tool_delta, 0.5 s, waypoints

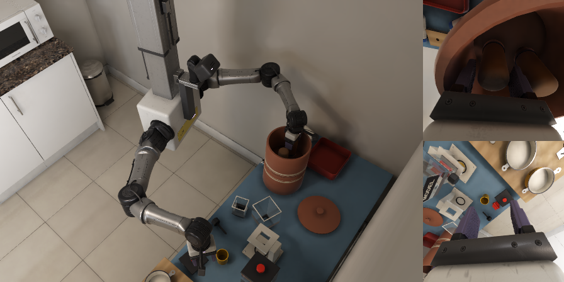R -92 1313 498, 3 99 -14, -97 0 -23, 58. L 334 1447 1125, 0 100 1, -61 1 -79, 61. Base. Camera 2432, -4 78 62, 100 5 0

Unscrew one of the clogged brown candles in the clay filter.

R500499500500502500500 L500500499500500500460 B500500500
